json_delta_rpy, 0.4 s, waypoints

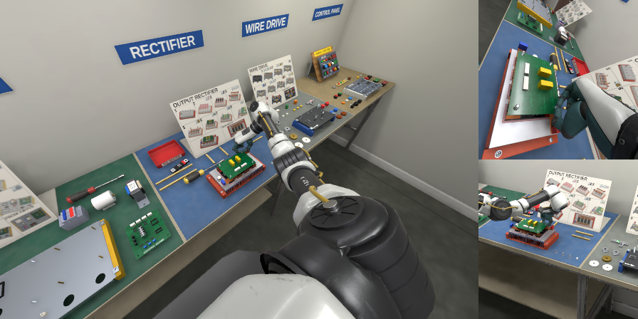R 509 -441 81, 4 8 -100, 47 88 8, 0, tips 17 37 106, 19 54 108, 6 45 63, -10 43 57, -22 41 51. Base. Head -39 48. Camera 52 -56 698, 52 -42 -75, -63 -77 0

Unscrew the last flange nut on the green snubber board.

{"arm": {"position": {"x": 0.7, "y": 0.1, "z": -0.5}, "rotation": {"roll": 0.1, "pitch": 0.2, "yaw": 0.0}, "grip": 0.10, "thumb": {"thumb_x": 1.2, "thumb_y": -8.2, "thumb_z": 2.0}, "index": {"index_x": 0.8, "index_y": 9.6, "index_z": -0.3}, "middle": {"middle_x": 0.0, "middle_y": -1.6, "middle_z": 4.3}, "ring": {"ring_x": 0.0, "ring_y": -0.3, "ring_z": 2.3}, "little": {"little_x": 0.3, "little_y": -1.0, "little_z": 2.9}}, "base": {"forward": -0.1, "left": 0.0, "turn_left": 0.0}}
